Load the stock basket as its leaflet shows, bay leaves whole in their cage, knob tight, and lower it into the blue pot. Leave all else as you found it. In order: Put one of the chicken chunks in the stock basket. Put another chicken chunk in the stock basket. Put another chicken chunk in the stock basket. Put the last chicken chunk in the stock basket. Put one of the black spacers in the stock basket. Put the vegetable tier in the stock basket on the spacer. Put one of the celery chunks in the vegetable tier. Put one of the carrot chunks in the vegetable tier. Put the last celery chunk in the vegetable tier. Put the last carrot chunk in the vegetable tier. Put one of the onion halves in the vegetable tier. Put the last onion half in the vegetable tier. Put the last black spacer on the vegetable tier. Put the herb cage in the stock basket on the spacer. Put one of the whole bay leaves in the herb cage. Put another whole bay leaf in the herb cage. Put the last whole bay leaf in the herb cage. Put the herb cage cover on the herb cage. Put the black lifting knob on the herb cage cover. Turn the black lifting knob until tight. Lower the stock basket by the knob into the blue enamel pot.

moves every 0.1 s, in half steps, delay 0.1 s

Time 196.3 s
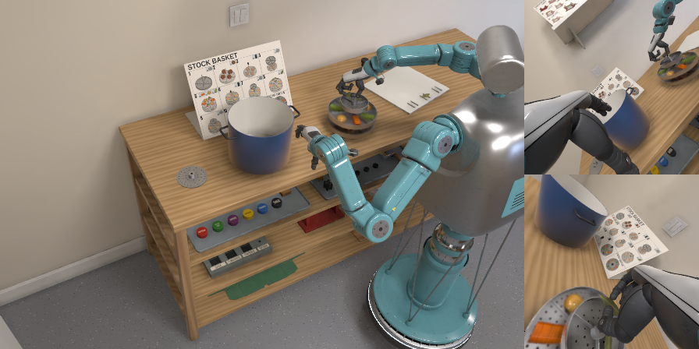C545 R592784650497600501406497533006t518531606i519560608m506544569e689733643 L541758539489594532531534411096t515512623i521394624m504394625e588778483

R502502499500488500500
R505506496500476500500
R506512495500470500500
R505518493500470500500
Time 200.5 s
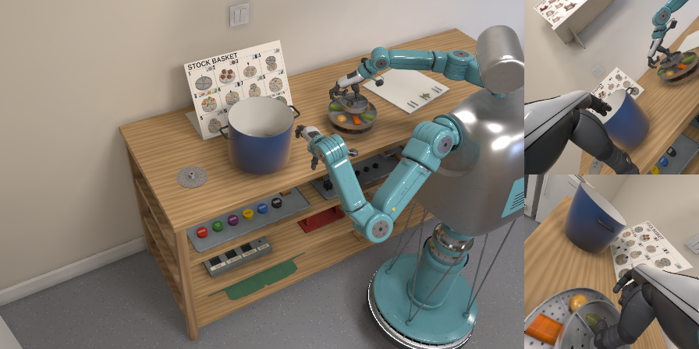C545 R588789649498600500400498507036t516511613i516582614m506543574e684739639 L541758539489594532531534411096t515512623i521394624m504394625e588778483

hold
Rt499500500
hold
R500496500t500502496i500497496
R500470500t501508493i501492494
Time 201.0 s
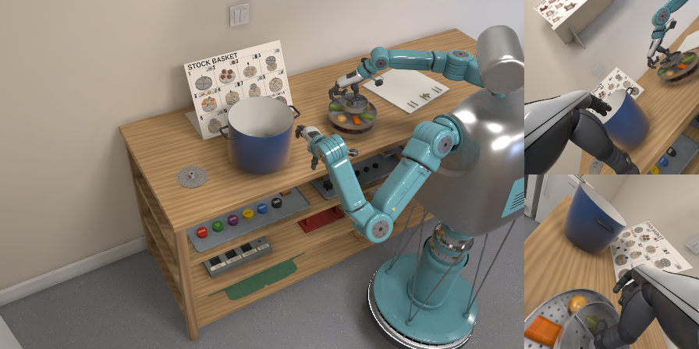C545 R587789649497600500400497507036t515511613i516582614m506543574e684739639 L541758539489594532531534411096t515512623i521394624m504394625e588778483

R507444505500502500500t501508496i500496498
R538450519500510500500t500501500i500499500m500500499e543464537
R573472534500516500500t500501499i500499498m500500497e578470559
R599498549499522498500t500502498m500500501
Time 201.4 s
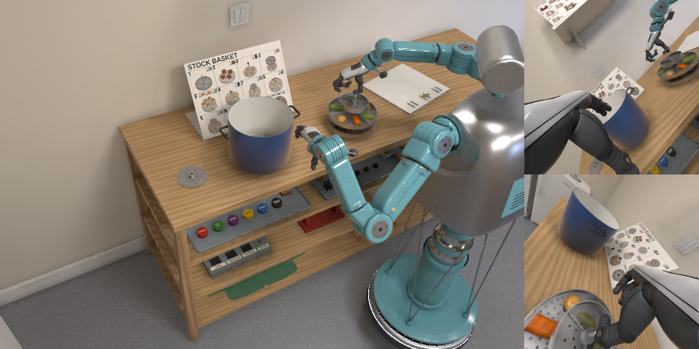C545 R593780651497600501401497512028t516517609i516577610m506543573e688733642 L541758539489594533531534411096t515512623i521394624m504394625e588778483

R608516554499526498500t500502497i500498498
R611526554499528498500t501503499i501496500
R613530553499526498500t500500499i500499500
R613530553500526500500t500501500i500498500m500500497e603506526
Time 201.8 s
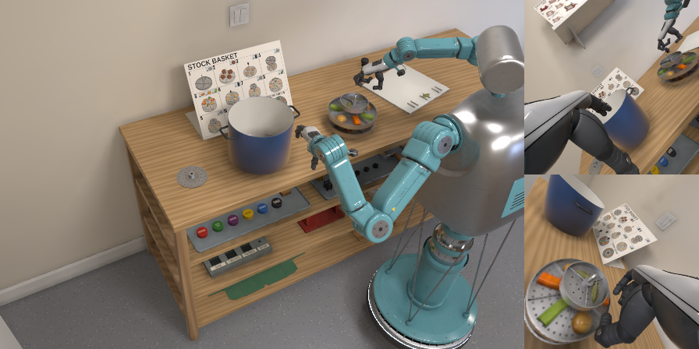C545 R616783663498600501405497531023t516520606i517573608m506543574e710732655 L541758539489594533531534411096t515512623i521394624m504394625e588778483

R611530554500526500500t500503500i500498500m499500500e602504517
R610530555499526498500t500500501m500500499e600506508
R611530554499526498500m500500501e595510502
R611530554499526498500t500501500i500499500e592512496
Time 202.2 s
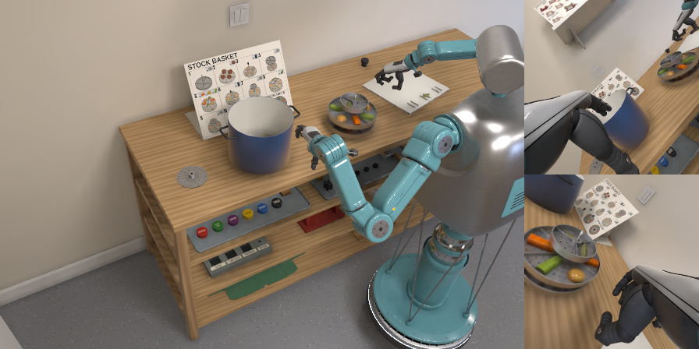C545 R640789675497600502413497549021t516521607i517571608m506543573e732734659 L541758539489594533531534411096t515512623i521394624m504394625e588778483

R610528555499528498500t500503499i500498499m500500499e587510490
R608528554500528500500t500502499i500501500m500500501e585508484
R610530552502526499500i500501500e581508480
R611530554500526497500e575508477
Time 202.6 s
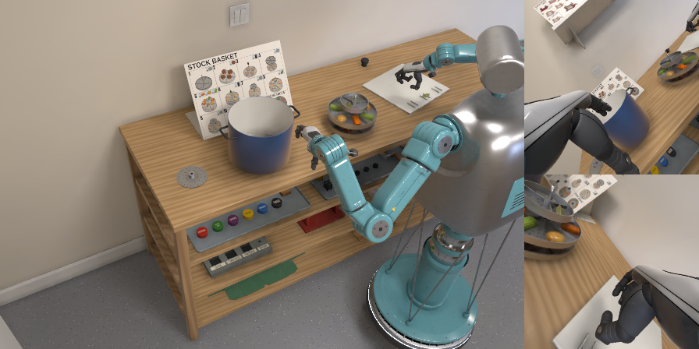C545 R663795686498600502424497565019t516523606i517571607m506543574e752736657 L541758539489594533531534411096t515512623i521394624m504394625e588778483

R608532554500526500500e568508475
R600540550500524500500e560508474
R588546543500520500500
R552552526500514500500
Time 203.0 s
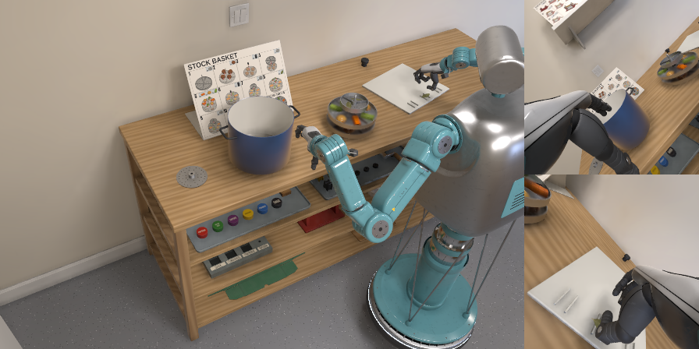C545 R686803697498600502438497578019t516523606i517571607m506543574e767738652 L542758539489594533531534411096t515512623i521394624m504394625e588778483

R519554510
R500534500
R499512498
hold
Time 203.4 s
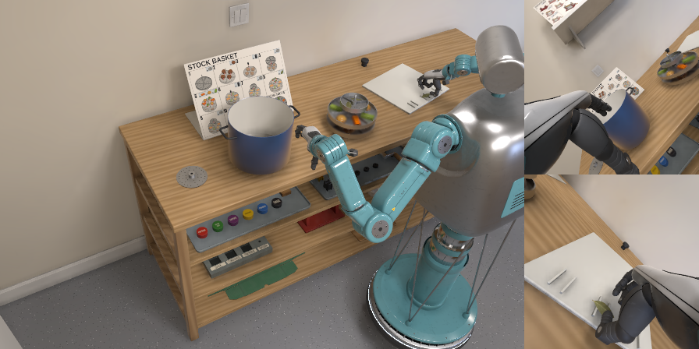C545 R690812700498600502441497581019t516523606i517571607m506543574e769742650 L541758540489594532531534411096t515512623i521394624m504394625e588778483

R500500500
R500502500499498498500
R503510503499492498500
R502520506500488500500
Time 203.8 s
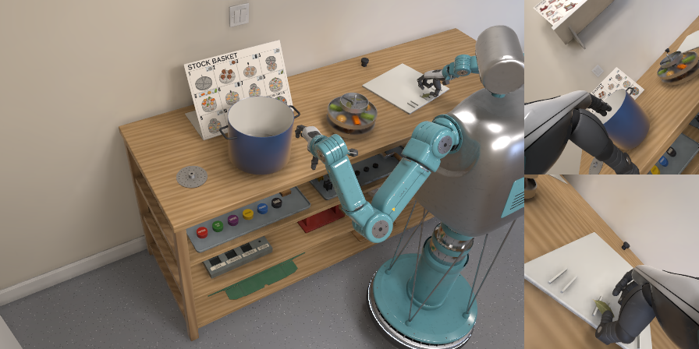C545 R690812699499600502440498580019t516523606i517571607m506543574e769742650 L541758539489594532531534411096t515512623i521394624m504394625e588778483

R502526506500490500500
R503524503500494500500
R501514502
R500504500
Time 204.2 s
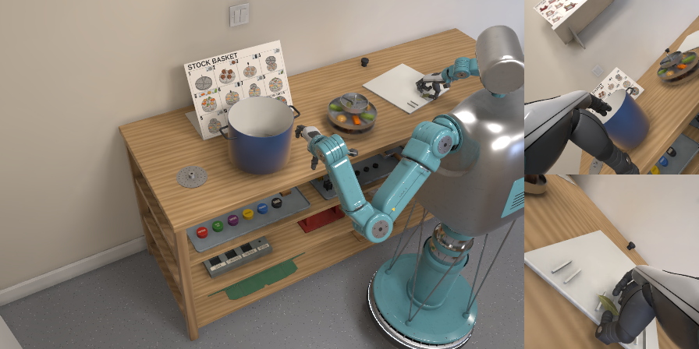C545 R691817700499600502435498576019t516523606i517571607m506543574e768743650 L541758539489594532531534411096t515512623i521394624m504394625e588778483

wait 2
R500504500t501504500i500495500
R500508500
Ri501495500
Rt501502500i501495500
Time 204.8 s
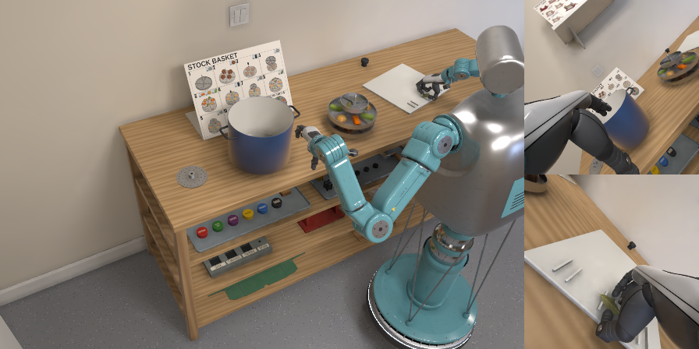C545 R691818700499600502435498576014t517526606i517568607m506543574e768744650 L541758539489594532531534411096t515512623i521394624m504394625e588778483

Rt500502500i500495500
Rt500502500i500495500
Rt500503500i500495500
Rt500503500i500495500
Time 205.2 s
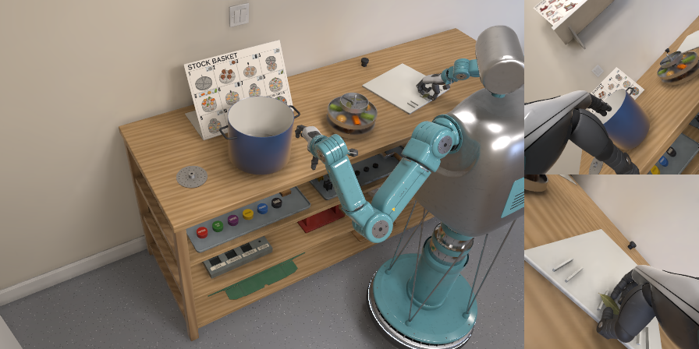C545 R691818700499600502435498576009t517528606i518562608m506543574e768744650 L541758539489594532531534411096t515512623i521394624m504394625e588778483

Rt500501500i500499499m500500499
Rm500500497
Rt500502499i500497499
R501498502m500500497
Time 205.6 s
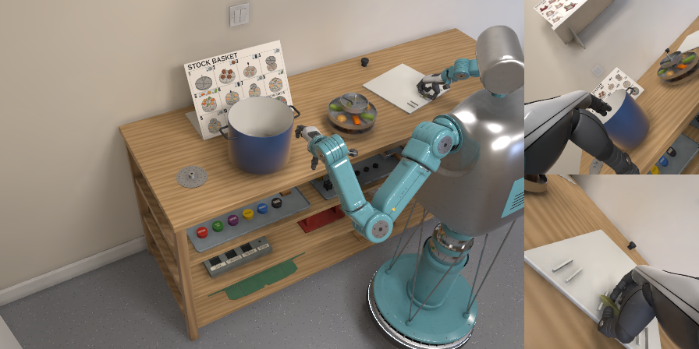C545 R691818700499600502435498576007t517530606i518561607m506543573e768744650 L541758539489594532531534411096t515512623i521394624m504394625e588778483

R501496502m500500497
R500494500
R500490500
R500488500
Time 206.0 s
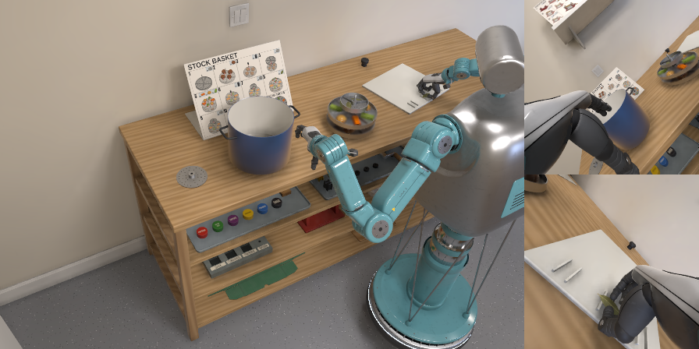C545 R691817701499600502435498576006t517530606i518560608m506543569e768744650 L541758539489594532531534411096t515512623i521394624m504394625e588778483

R500490500
hold
hold
hold
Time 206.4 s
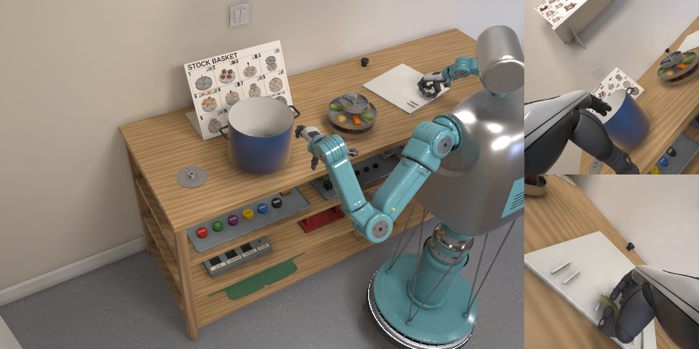C545 R691816701499600502435498576006t517530606i518560608m506543569e768743650 L541758539489594532531534411096t515512623i521394624m504394625e588778483

R500470500
R495438497
R465426478502506499500e492472507
R432434456500512500500e468478518
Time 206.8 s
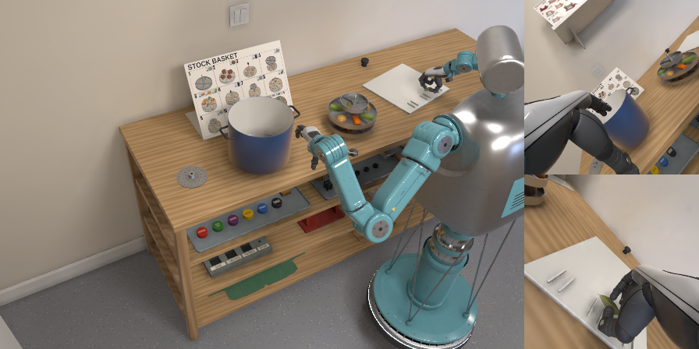C545 R690807700499600502436498576006t517530606i518560608m506543569e770741650 L542758539489594532531534411096t515512623i521394624m504394625e588778483

R409446445500516500500e446486526
R401456438500520500500e426494531
R397460434500520500500e407494531
R395462432500520500500e395492526
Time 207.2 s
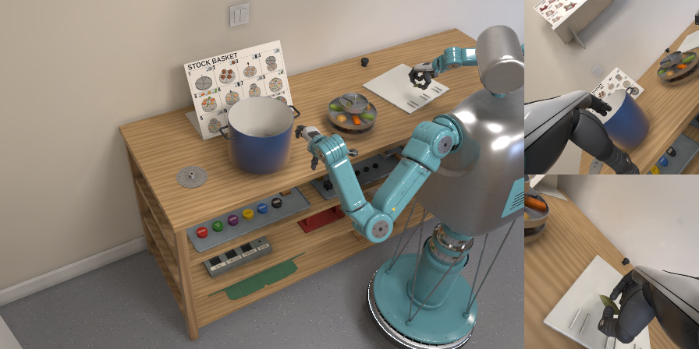C545 R670796688499600502446497584006t517531606i518560608m506543569e759737655 L541758540489594532531534411096t515512623i521394624m504394625e588778483

R395462432500520500500e384492519
R394462434500520500500e376490510
R395464432500520500500e372488500
R395462432500520500500e369484487
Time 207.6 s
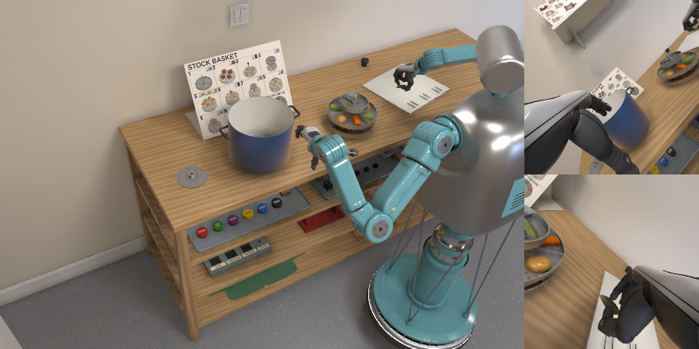C545 R648788673499600502459497591006t517531606i518560608m506543569e735736659 L541758540489594532531534411096t515512623i521394624m504394625e588778483

R397464434500520500500e368482475
R397464434500520500500e371482462
R395464432500520500500e372482448
R395468432500518500500e375484434
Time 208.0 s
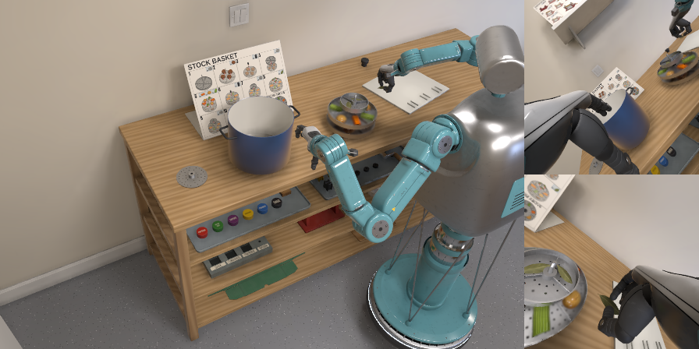C545 R626780659500600502474498596006t517531606i518560608m506543569e707732654 L541758540489594532531534411096t515512623i521394624m504394625e588778483

R402484437502518499500e389492425
R418504447501516502500e407504427
R451532469501508502500e446518454
R484548490
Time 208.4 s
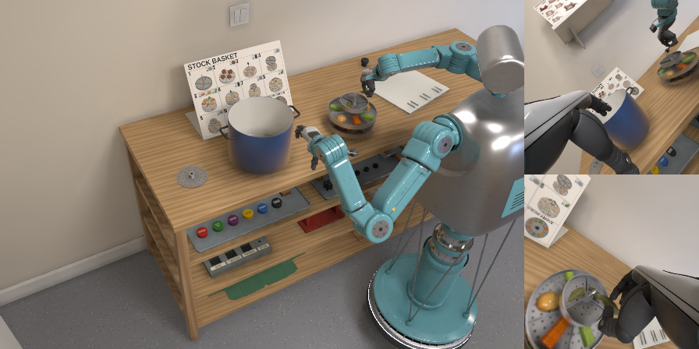C545 R607778646500600502486498599006t517531606i518560608m506543569e683730638 L541758539489594532531534411096t515512623i521394624m504394625e588778483

R500536500
hold
hold
hold
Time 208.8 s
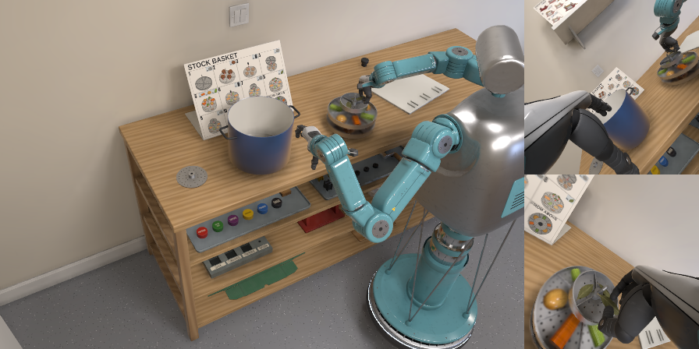C545 R606784646500600503486497599006t517531606i518560608m506543569e681734636 L541758539489594532531534411096t515512623i521394624m504394625e588778483

R500504506500490500500
R499506511500480500500
R501512513500476500500
R499518511500478500500
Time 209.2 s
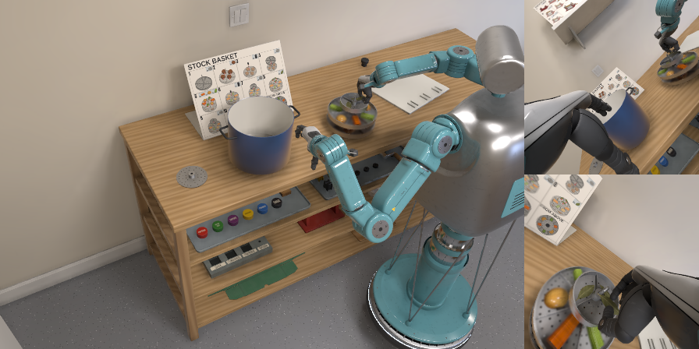C545 R606785647500600503477497597006t517531606i518560608m506543569e683734638 L541758539489594532531534411096t515512623i521394624m504394625e588778483

R499522508498484501500
R500522506498490501500
R501520504500494500500
R500514500
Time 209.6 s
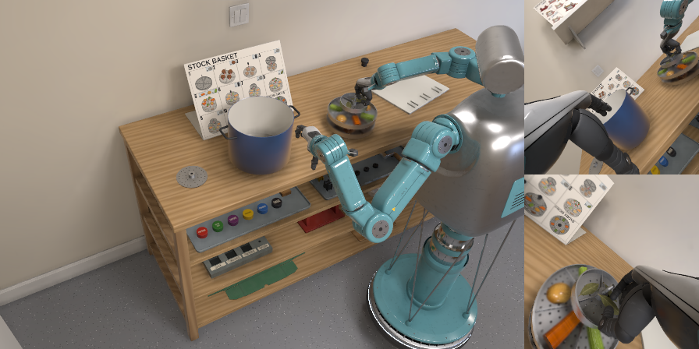C545 R606789649499600502466498594006t517531606i518560608m506543569e686737641 L541758539489594532531534411096t515512623i521394624m504394625e588778483

R500506500
hold
R500500500
hold
Rt501501500m500500499
Rt500501500i500499499m500500499
